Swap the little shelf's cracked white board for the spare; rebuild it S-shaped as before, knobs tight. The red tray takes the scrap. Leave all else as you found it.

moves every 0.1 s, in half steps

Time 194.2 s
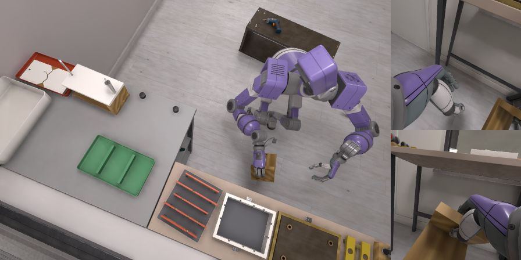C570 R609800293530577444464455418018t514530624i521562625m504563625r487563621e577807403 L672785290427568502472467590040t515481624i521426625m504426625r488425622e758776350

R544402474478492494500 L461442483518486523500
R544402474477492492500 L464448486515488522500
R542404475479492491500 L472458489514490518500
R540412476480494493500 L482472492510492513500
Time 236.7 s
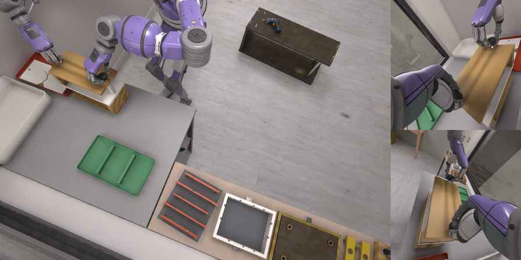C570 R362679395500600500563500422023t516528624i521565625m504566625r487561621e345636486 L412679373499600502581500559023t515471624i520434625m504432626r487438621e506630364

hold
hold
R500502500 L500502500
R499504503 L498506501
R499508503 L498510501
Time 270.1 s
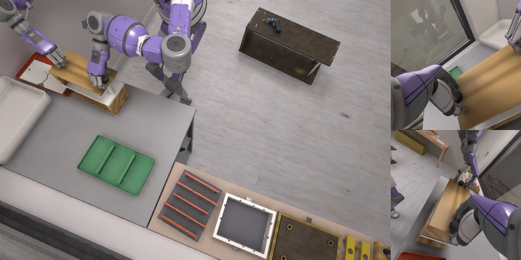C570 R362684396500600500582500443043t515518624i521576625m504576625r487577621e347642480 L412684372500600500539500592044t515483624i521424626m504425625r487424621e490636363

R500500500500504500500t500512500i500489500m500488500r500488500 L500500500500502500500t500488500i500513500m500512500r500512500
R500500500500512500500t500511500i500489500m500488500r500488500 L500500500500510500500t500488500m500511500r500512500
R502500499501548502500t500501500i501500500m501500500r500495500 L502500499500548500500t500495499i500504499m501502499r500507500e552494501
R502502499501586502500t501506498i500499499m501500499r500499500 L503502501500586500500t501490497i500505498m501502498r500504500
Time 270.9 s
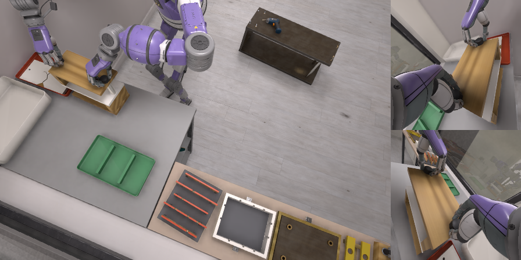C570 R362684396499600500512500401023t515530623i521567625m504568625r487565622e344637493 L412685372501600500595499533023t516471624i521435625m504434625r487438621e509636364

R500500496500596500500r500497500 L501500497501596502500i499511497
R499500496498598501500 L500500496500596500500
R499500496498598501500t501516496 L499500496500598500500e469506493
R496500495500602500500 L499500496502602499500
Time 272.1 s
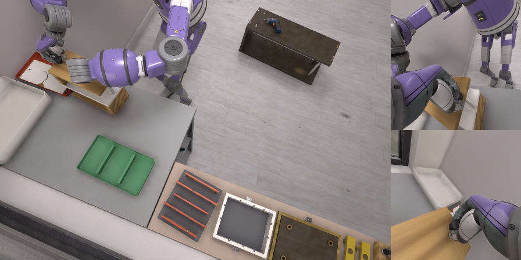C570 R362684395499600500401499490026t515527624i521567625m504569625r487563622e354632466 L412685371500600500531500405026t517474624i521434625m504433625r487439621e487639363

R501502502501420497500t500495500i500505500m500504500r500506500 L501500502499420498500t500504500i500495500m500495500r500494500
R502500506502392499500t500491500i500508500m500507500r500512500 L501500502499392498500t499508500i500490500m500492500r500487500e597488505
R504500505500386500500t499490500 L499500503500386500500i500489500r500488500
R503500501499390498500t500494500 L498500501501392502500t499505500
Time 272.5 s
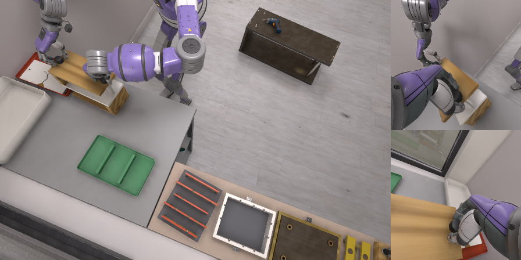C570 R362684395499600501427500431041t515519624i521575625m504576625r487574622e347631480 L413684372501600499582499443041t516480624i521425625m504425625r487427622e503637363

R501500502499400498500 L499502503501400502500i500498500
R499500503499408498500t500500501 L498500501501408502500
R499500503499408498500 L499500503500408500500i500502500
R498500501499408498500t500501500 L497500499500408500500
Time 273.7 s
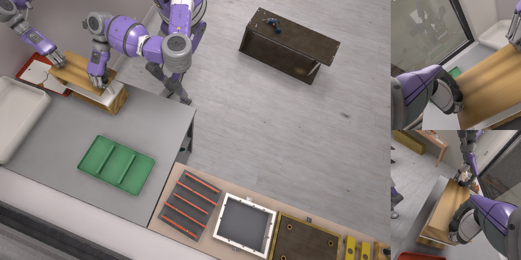C570 R361684396500600500581500442028t515525624i521569625m504568625r487568622e347641480 L412684372500600500540500592029t515475624i521431625m504431625r487432622e491635362

R501500502500520500500t500503499i500499500m500499499r500496500 L500500500500520500500t501496499i500502500m501500500r500503500
R500502500500560500500t501510497i500498499m500499498 L501502502502560499500t501490497i499505498m501502498
R502502499501592502500t502515495i500495498m500496498 L503502503500592500500t501484495i499508497m501503498e586498507
R504500499498600501500t502511497m500496499 L504502500500602500500m500504498
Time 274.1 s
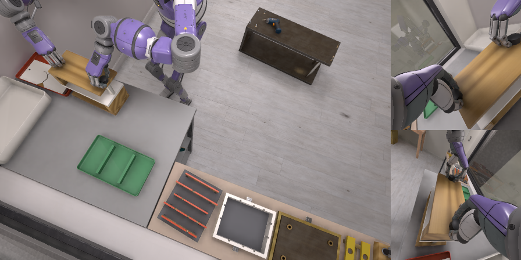C570 R361684396500600501563501423024t515528624i521567625m504568625r487565622e345639488 L411685372500600501562499578025t516471624i521432625m504432625r487435622e500635363

R504500499497596499500t502511497i499494498 L504500499501598502500t500485496i500511498m500507499r500502500
R503500497499592498500t502513496i499493498m500495498 L502500499503592501500m500508498e547492510
R503500497500594500500t502514496 L502500499501592502500r500502500
R501498497500594500500t502516496i500491498m500493498 L502502499500594500500t500484495r500502500
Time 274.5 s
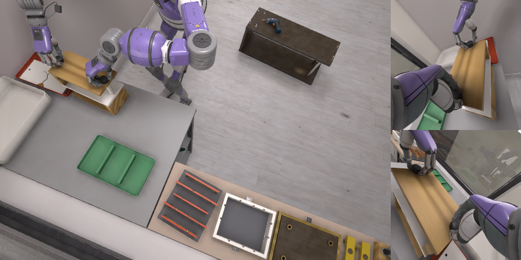C570 R362684396500600501493501400023t515529623i521566624m504567624r487564622e344634492 L412685372500600500599500514023t515471624i521433625m504432625r487436622e510634365

R501498497498592501500r500498500 L502502499500592500500t501483495i500511497m500508498r500502500
R500498496500594500500 L500502500500592500500
R499500496500600500500i499490497m501492498r500498500 L501502497500598500500
R499500496500610500500 L501502497500608500500
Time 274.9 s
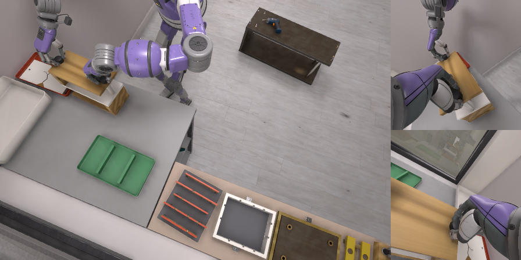C570 R362684395501600500433500425022t514529624i521566625m503568625r487563622e346634483 L412685372500600500587500451023t516471624i521434625m503433625r487438622e505637364

R497500497501614502500e539498403 L500502500500616500500
R497500497503612501500t502514496i499491498m500493498r500499500e547492402 L500500500500614500500t500485496i499508498m501506499
R497500499503578501500t501506498i500497499m500497499 L498500501500578500500t500493498i500503499m500502499
R500500500503536501500t501500500i500501500m500501500r500501500 L498500501499534498500t500500499i500499500m500499500
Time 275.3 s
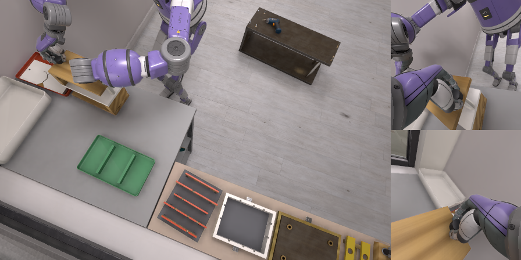C570 R361685394500600499401500487023t514528624i521565625m504567625r487562622e353634466 L412685371499600501533501406023t516472624i521434625m504434626r487438622e488639363

Rt501499500i500502500r500502500 L501500502499506498500t499501500i500499500m500498500r500499500
R501500502502496499500t501498500i500502500m500502500r500503500 L501500502499496498500t499501500i500498500m500498500r500497500
R501500502502462499500t500498500i500502500m500502500r500503500e482488531 L501502502499462498500t499501500i500497500m500497500r500496500
R503500501500420500500t500495500i500504500m500504500r500506500 L501502502499420498500t500504500i500495500m500495500r500494500
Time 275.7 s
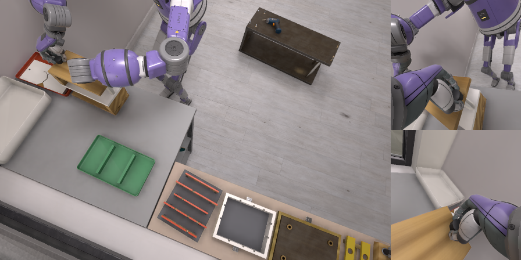C570 R362685394500600500402500481027t515527624i521568625m504570625r487564622e353633467 L412685372500600500539500408028t516475624i521432625m504432625r487436622e489639363

R504500505500394500500t500490501i500509501m500507500r500512500 L501500502499392498500t499509500i500492500m500491500r500488500e594488504
R502500506500384500500t500489501 L501500502498384501500t499507500i500491500m500491500r500489500
R501500504500392500500i500505500e471504584 L498502501499394503500i499493500m500492500
R499500503500400500500t500498500i500501500 L500502500501400502500i499498500m500497500
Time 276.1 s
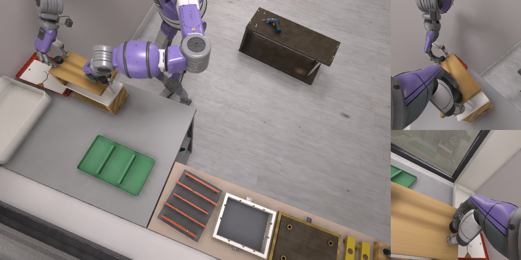C570 R362684395499600500442500418045t515516625i521576626m504577625r487576622e345633485 L412685372500600500592499461044t515482624i521424625m504422625r487424622e507637364

R501500502501408497500t500501500e487500550 L498500501500408500500e531480507
R498500501501408497500m500499500e493492537 L498502501500408500500m500501501
R496500501499408498500 L498502501500408500500i500501501m500502501e493498498
R496502501499408498500 L497502499500406500500m500502500
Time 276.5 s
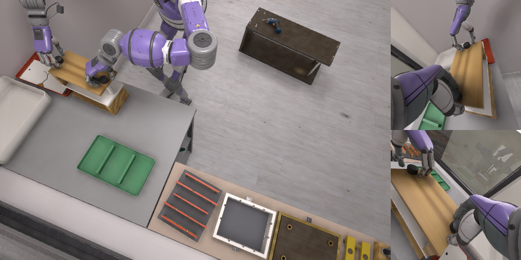C570 R362684396499600500503500400044t515517625i521576625m504576625r487576622e344632493 L412684372500600500597500523045t515482624i521423625m504422625r487423622e510634365

R498502501499408498500 L497502499500406500500m500502500
R498500501502406499500e510550460 L499502496500404500500
R498500501502394499500 L499502496500394500500
R498502501500406500500 L497502497499406498500i500499499e407496493
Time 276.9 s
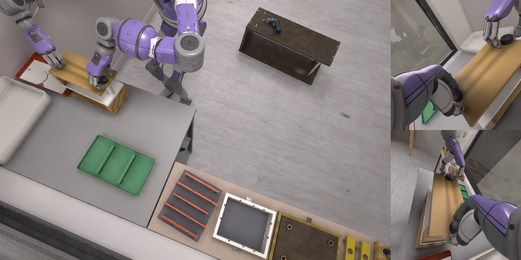C570 R362684396500600501565501424044t515517625i521576625m504576625r487576622e346641485 L412684372499600500561500579043t515482624i521425626m504424625r487423622e498635363

R500500500498444501500 L497502499499444498500
R500500500500480500500
hold
R500500500
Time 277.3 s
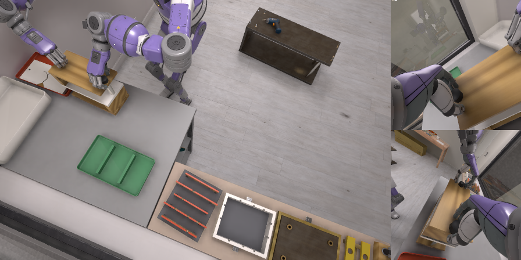C570 R362684396501600500582500443044t515517625i521576625m504576625r487576622e347642480 L412685372499600500539500592044t515482624i521424625m504424625r487423622e490635362

hold
Rt500502500i500498500m500498500r500498500 L500500500t500499500m500501500r500502500
Rt500508500i500492500m500493500r500493500 Lt500493500i500506500m500507500r500507500
R500500500499502503500t500512500i500488500m500488500r500488500 Lt500489500i500511500m500512500r500512500
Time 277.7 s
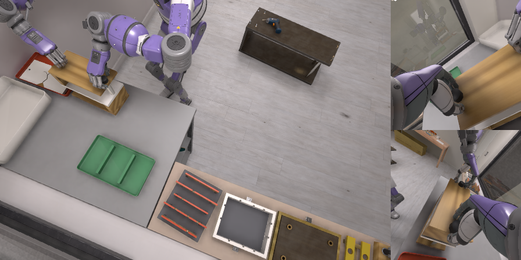C570 R362684396500600500582500442036t515521625i521572626m504572625r487572622e347642480 L412685372500600500540500592037t515479624i521426625m504428625r487427622e490635362

Rt500512500i500488500m500489500r500489500 L502500499500502500500t500489500i500511500m500512500r500511500
R500500500500506500500t500505499i500497499m500498499r500494500 L502500499500506500500t500492500i500509500m500505500r500505500
R500502500500540500500t501510497i500497498m500499498r500497500 L501502502502538499500t500501500i500501500m500501499r500504500
R502502499500580500500t501516495i500494498m501497498 L501502502502580499500t501493498i500504499m500503499
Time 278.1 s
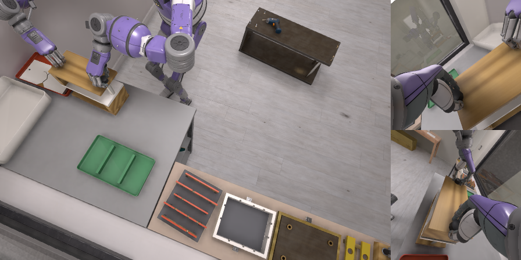C570 R361684396499600500570501428024t515528624i521565625m504567625r487564622e346642482 L411684372500600500555499584027t515474625i521432626m504433625r487436622e493635362

R502500499500600500500t501513496i500495499 L503502503500602500500t501486496i500507498m500505498e592500509
R503500497498600501500t501513496i499493498m500495498 L503502503501602502500t501481494i500510497m501506498
R503500497498598501500t503515496i499493498m500494498 L503502501503598501500t501484495i499511497m501507498
R501500497497596499500t503516495i499492498m500494498 L503502501503598501500t501483495i499512497m501509498r500502500
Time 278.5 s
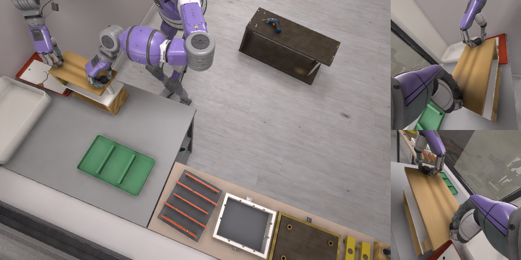C570 R362684396499600500516501401022t514529624i521565625m504567625r487563622e344637493 L412684372501600500593499536024t515471624i521432625m504433625r487438622e508635364

R501500497499598498500t503518495i499491498m500492498r500499500 L503500501501598502500
R501500497500598500500r500498500 L503502501501596502500
R499500498500600500500 L502502499500596500500
R499500496500600500500 L502502499500600500500
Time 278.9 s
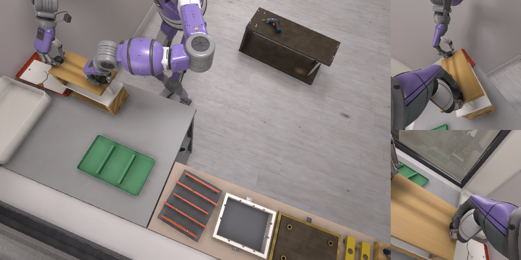C570 R362684395500600500444500417022t515530624i521565625m503568625r487561622e345636487 L412684371500600500593500463024t516471624i521433625m504434626r487440622e508637364

R497500497500610500500 L502502499502610499500e427512488
R497500499501614502500e536498406 L503502501502614499500
R497500499501616502500e546488403 L503502501500616500500
R498500501503588501500e538480427 L501500502500588500500
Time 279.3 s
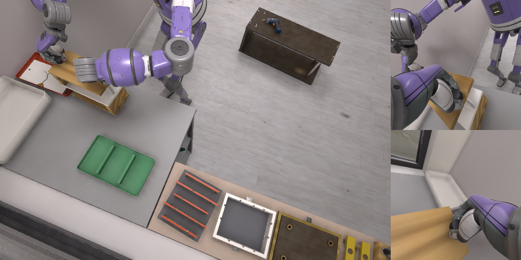C570 R362684394500600499404500473022t515529624i521565625m503567625r487561622e351636470 L412684371499600501547501412023t516472624i521433625m504434626r487440622e492639363

R501500502503544501500 L501500502499544498500
Rt502514496i500491498m501493498
R501500502500502500500t501512497i500492498 Lt500481494m500507497
Rt501514496i500491497
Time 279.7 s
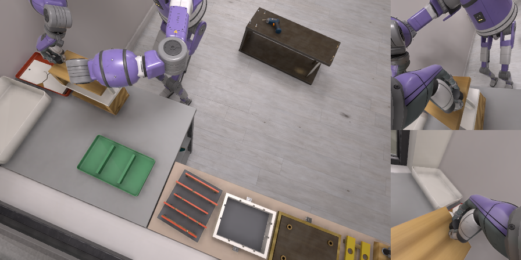C570 R362684395499600500400499492022t515529624i521565625m504567625r487561622e354634465 L412685371500600501529501404023t515472624i521434625m504435626r487440622e487639363

Rt501511497i499493498 Lt500482494i500510497
Rt500506499i500497499m500497499 Lt500492498i500505499m501503499
R500500500500498500500t501500500i500501500m500501500e499490503 L500500500500498500500t501500500i499500500m501500500
R500500500500496500500t500499500i500501500r500501500e502482499 L500500500500496500500t501501500i500499500m500499500r500499500
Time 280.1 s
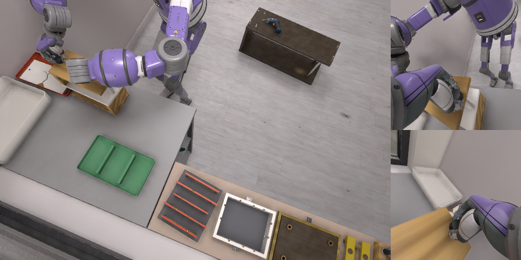C570 R362684395500600500400500491024t516528624i522566625m504568626r487561622e354633465 L412684372500600501530501405026t515474624i521433626m504434626r487440622e487639363

R500500500500496500500t500499500i500502500m500502500r500502500e502480499 Lt500501500i500498500m500498500r500498500
R500500500500470500500t500498500i500502500m500502500r500503500e486484525 L500500500500470500500t500502500i500498500m500498500r500497500
R503500501500428500500t500497500i500503500m500504500r500504500 L500502500499428498500t500503500i500497500m500497500r500496500
R501500504502396499500t500489500i500508500m500508500r500512500 L502500499497394499500t500509500i500490500m500489500r500488500
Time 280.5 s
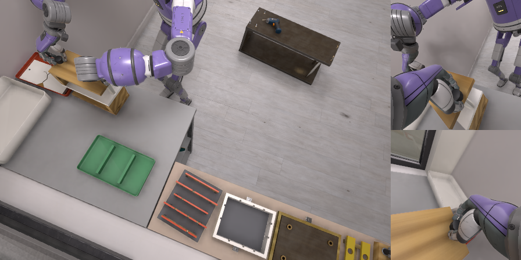C570 R362684395500600500408500460029t516526624i522569625m504571626r487565622e351630470 L413684372501600500558500419031t515476624i521430626m504431626r487436622e493639362

R502500506502384499500t498488500i500508500m500506500r500513500 L500500500498384501500t500507500i500489500m500489500r500488500e594482508
R501500504500388500500t499491500 L498502501501390502500i500490499m500490499r500489500
R501500502499398498500t499498500 L498502501501400502500
R504500499499406498500t500501500 L500500500501406502500i500501500m501500500
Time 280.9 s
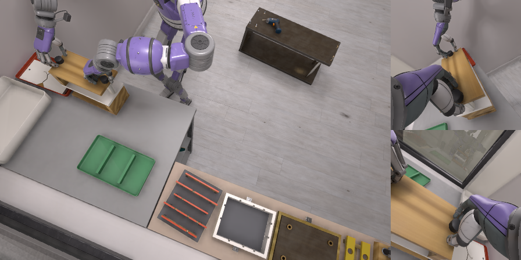C570 R362684396500600501461501408045t515516624i522576625m503576626r487577622e345632488 L412685372501600500598499480048t515482624i521420625m504420625r487424622e508636364

R500500500499410498500m501500500 L502500499500408500500i500503501m500503501
R499500503499408498500t500501500 L498500501500408500500i500504501
R497500503500408500500 L498500501500408500500i500503500m500503500
R496500501500408500500 L497500499500408500500m500502500
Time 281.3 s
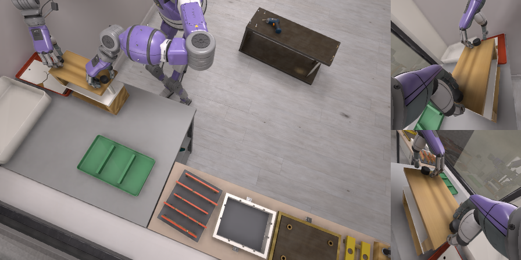C570 R362684396499600500523501403044t515517624i522576625m504576626r487577622e344635493 L412684372501600500590499543044t515483624i521424625m504423625r487423622e509634364

R497500499500406500500e508540467 L499502496500404500500
R498502501500398500500 L497500499500398500500
R499502503499400498500t500503500i499497500m500496500r500496500 L497500499500400500500t500497500i500503500m500503500r500504500
R500500500499434498500t500509500i499491500m500491500r500491500 L497500499497436499500t500492500i500508500m500509500r500509500
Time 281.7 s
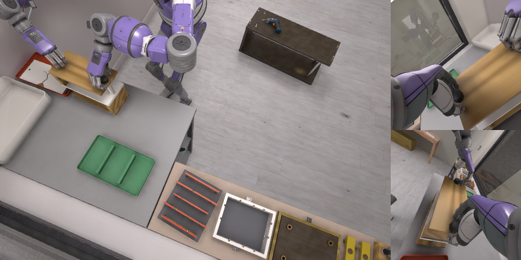C570 R362684396500600499579499438041t515519624i521575625m504574626r487575622e346642483 L412684372500600501544500590041t515481624i521426625m504426625r487425622e494635362

Rt500512500i500488500m500488500r500488500 Lt500489500i500511500m500512500r500512500
R500500500501498502500t500511500i500489500m500494500r500493500 L503500501499498498500t500489500i500510500m500510500r500507500
R501500502501514502500t500503500i500495500m500494500r500494500 L501500502502512499500t500501500i500505500r500506500
R500500500501552502500t501505499i500498499m500497499r500495500 L500502500502552499500t500496499i500503499m500502499r500505500e548494503
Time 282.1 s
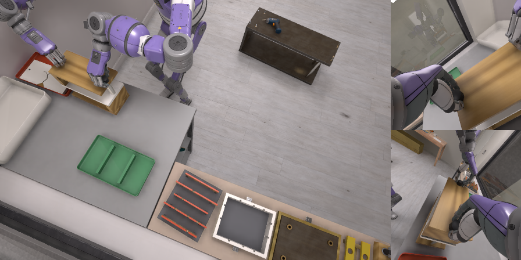C570 R362684396500600500580500440025t515527625i521565626m504567626r487566622e347642481 L412684372500600500542500591026t516475625i521433626m504435626r487434622e491635362

R500500500501590502500t502515495i499492497m500493497 L501502502502590499500t501484495i499510497m500505497
R500500500500602500500t503526490i499487495m500491496 L503500503500602500500t502471490i499514495m500507497
R502500499497602499500t503528489i499484495m500489496 L503500501501602502500t502470489i499517494m500508496
R501500497498598501500t502528489i499482494m501488496r500499500 L501500497501598502500t501472490i499519494m501510497r500502500e554494511
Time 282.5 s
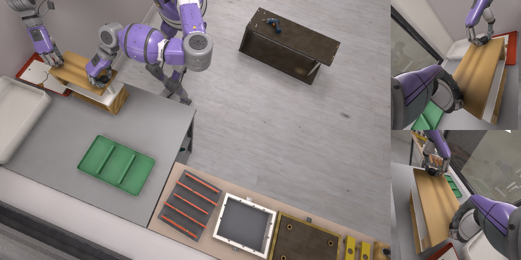C570 R362684396500600500519500402021t516530624i521565625m504567625r487561622e344639492 L412685372501600500592499539023t517472624i521434625m503435625r487439622e507635364

R501500497498598501500t502527490r500498500e500488500 L501500497503598501500m501511496
R499500498500598500500m501487496 L501500497500596500500
R499500498498598501500 L501500497500598500500
R497500497500596500500 L501500497500598500500
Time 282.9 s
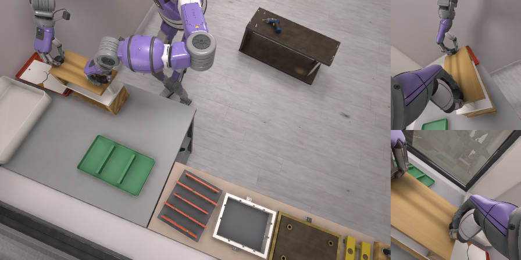C570 R362684395499600500454500411021t515529624i520564625m504566626r487559622e344637489 L412684372501600499596499474023t517471624i521434625m504435625r487441622e509635364

R497500497500602500500e520494430 L500500496502604499500
R497500497500612500500t502525491i500485495m500489496 L499500498502610499500
R497500497500616500500t501526490i500484495 L499500498502616499500
R497500499500610500500t502528489i500484494m500488495e546486409 L499500498502612499500t499473490e400506496
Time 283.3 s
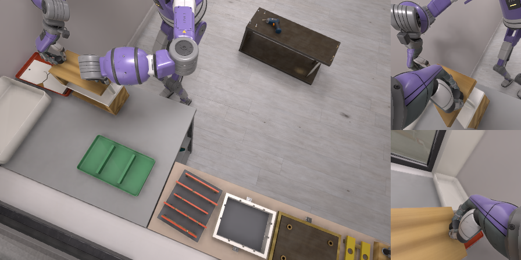C570 R362684395501600500405500468021t515529624i521564625m504566626r487559622e350637473 L412685371500600500551500414023t517471624i521434625m504435625r487441622e495639363

R498500501501574502500 L500500500500574500500
R500500500501534502500t502527490i499485495 L500500500500532500500
R500498500t502525491i499487496m501489496e504494494
Rt501518494i499490497m501491497
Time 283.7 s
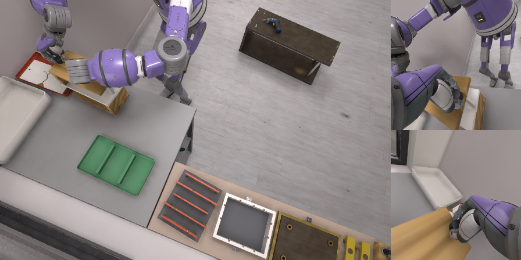C570 R362684395500600500400500492021t515529624i522564625m503566626r487559622e354635465 L412685371500600501529500404023t515472624i521434625m504435625r487441622e486639363

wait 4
R503498501
hold
hold
R502496499t501517495i499490497m501492497 Lt501478492i500515495m501509496
R502496499500498500500t500506499i500496499m500497499e500484500 Lt500491498i500506499m500504499
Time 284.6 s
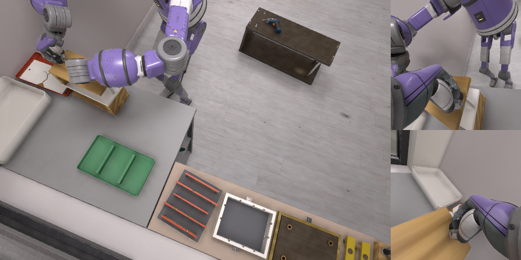C570 R362684395500600500400500492021t515529624i521564625m504566626r487559622e354634465 L412685371500600500530500404023t515472624i521435625m504435625r487441622e486639363

R502498499500496500500t500499500i500501500m500501500e499480503 L498500501500498500500t500501500i500499500m500499500
R502498499500490500500t500499500m500501500r500502500e497480508 L500500500498490501500t500501500i499498500r500498500
R503498501500458500500t500498500i500502500m500502500r500503500e483484533 L500500500498456501500t500501500i499498500m500498500r500497500
R503498501500422500500t500498500i500502500m500502500r500504500 L500500500500420500500t500501500i500498500m500498500r500496500
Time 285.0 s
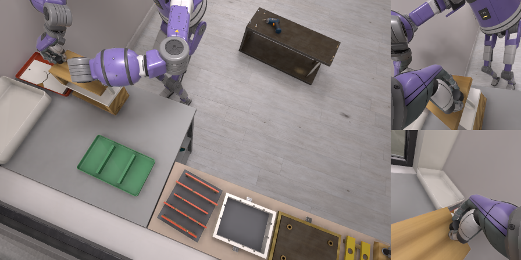C570 R362684394500600500402500479026t515527624i522566625m504569626r487561622e353630468 L412684371500600500541499409027t515475624i521432626m504433626r487439622e490638363

R501500504502400499500t500495500i500505500m500504500r500506500 L501500502500402500500t500504500i500495500m500495500r500494500
R501500504501396497500t500491500i500509500m500509499r500512500 L500500500500396500500t500508500i500490500m500490500r500488500
R501502504499398498500m500507499r500512500 L500500500500398500500i500489499m500489499r500488500e573480510
R501502504499402498500m500504499r500510500 L500500500501402502500m500493499r500490500
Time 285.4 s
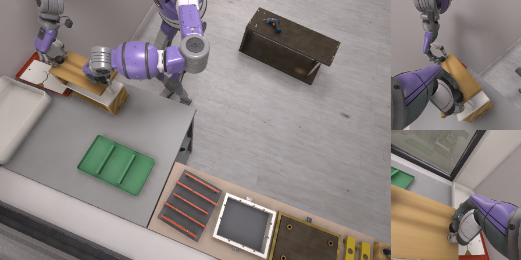C570 R363684395500600501439500421041t515519624i522574626m504576626r487572622e346632484 L412684371501600499590499457042t515481624i521424625m504424625r487428622e506636364

R499500503500404500500t500498500 L501500502501404502500m500498500
R497500503499404498500t500502500i499499500r500499500 L499500503500404500500t500497500i500499500m500499500r500501500
R496500501499428498500t500508500i499493500m500494500r500492500 L498500501501428502500t500491500i500506500m500506500r500508500
Rt500512500i499487500m500488500r500488500 Lt500487500i500512501m500511500r500512500
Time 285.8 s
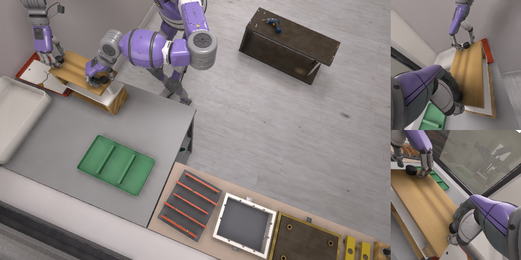C570 R363684396499600500493500400043t515518624i521575626m504577625r487575622e344634493 L412684372501600500599499513046t515481624i521420625m504422625r487425622e510634365

Rt500511500i500488500m500488500r500489500 Lm500512500r500511500
Rt500503500i500494500m500495500r500494500 L501500497500502500500t500497500i500511500m500511500r500506500
R500500500500526500500t500499500m500498500r500497500e500508496 L499500498499526498500t501495498i500502499m500499499r500499500
R499502498500562500500t501512497i500492498m501497499r500496500 L499500498499560498500t502484495i500506498m500501499
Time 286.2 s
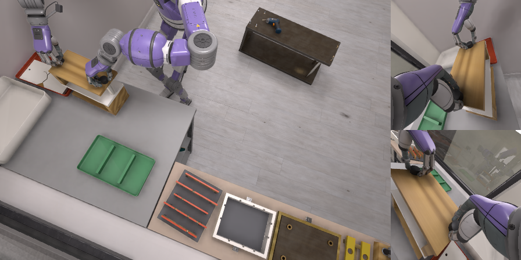C570 R362684396500600500494500400026t515526625i521565626m503567626r487563622e344634493 L412684372500600500599500514026t515473625i521432626m504433625r487436622e510634365

R501500497500588500500t503523492i499486495m501493497 L502500499500586500500t503472490i499512496m501504498
R501500497500596500500t504531488i499482493m501491496 L500500500501594502500t502472489i499514496m501506498
R499500496498598501500t504529489m500490496 L497500499500598500500t502472489i499517495m501509497r500501500
R499498496498600501500i499481493m500488496r500499500e526494423 L498498501500602500500r500503500
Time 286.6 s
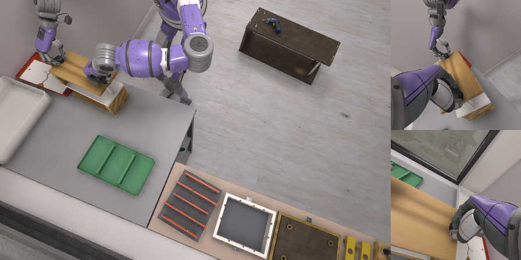C570 R362684395500600500436500423021t515529624i521564625m504567625r487560622e346635484 L413685371500600499589499454023t516469624i520431625m504432625r487434622e506637364

R497498497500602500500e535486413 L496498501502604499500t501473489
R497498499501606502500 L497500503502606499500i500517495
R498498501501594502500m501489496e540490422 L497498503500594500500
R500498500500558500500 L499498503500558500500
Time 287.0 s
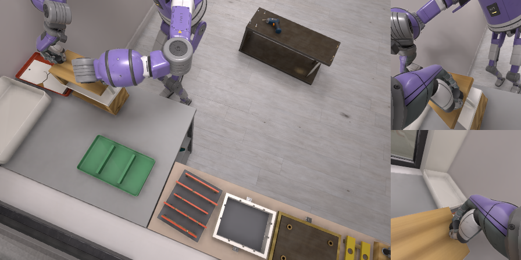C570 R362684395500600499401500483021t515529624i520564625m503566625r487559622e353633467 L412685371500600500538500407023t516470624i521432625m504433625r487436622e489639363

hold
R503498501
hold
Rt502519494i500488496m501493497 Lt500482494i500511497m500506498
R503498501502498499500t500504499i500497499m500498499 Lt500496499i500503500m500501500
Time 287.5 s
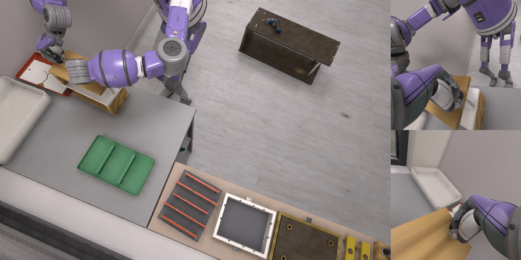C570 R362684395500600499400500492021t515529624i520564625m503567625r487559622e354633465 L412685371500600500529500404023t516470624i521431625m504433625r487436622e486640363

Rt500499500i500501500m500501500r500501500 Lt500501500i500499500m500499500r500499500
R503498501500496500500t500498500i499501500m500501500r500502500 L499498503499498498500t500501500i500498500m500498500r500498500
R503498501500484500500t500498500i499501500m500501500r500503500 L501500502499484498500t500501500i500498500m500498500r500497500
R503500501500450500500t500497500i500501500m500502500r500503500e477490539 L501500502498448501500t500501500i500497500m500497500r500497500e551492499
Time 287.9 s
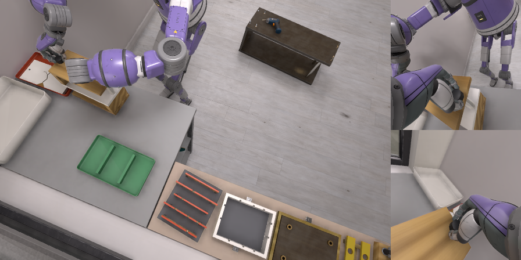C570 R362684395500600500401500487026t515527624i520567626m503569626r487561622e354633466 L412684371500600500532500405028t516473624i521430625m504431625r487435622e487639363

R503500501502416499500t500493500i500506499m500506499r500509500 L503500501498414501500t500508500i500493500m500493500r500491500
R503500503500398500500t500491500i501510499m500509499r500512500 L503498501500398500500t500510500i500493500r500489500
R501500504499396498500i501508500m501506500r500512500e464502589 L501500502500396500500i500496500m500496500r500491500
R500500504499400498500m501502500r500508500 L500500500501400502500t499504500i499500500
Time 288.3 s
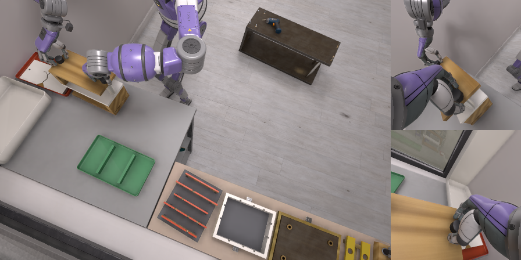C570 R363684395500600500429500430042t515519624i521575625m503577625r487572622e347632481 L412684371501600499583499445044t516482624i521423625m504424625r487424622e503637363

R500498504500404500500 L501498502501404502500i500501500e551476510
R499500503500406500500m500499500 L501498502501406502500i500501500
R497500503499408498500t500502501i500498500m500499500r500498500 L499498503500408500500t500498500r500502500
R496500501499436498500t500507501i500493500m500494500r500492500 L498500501501436502500t500492500i500506500m500506500r500508500
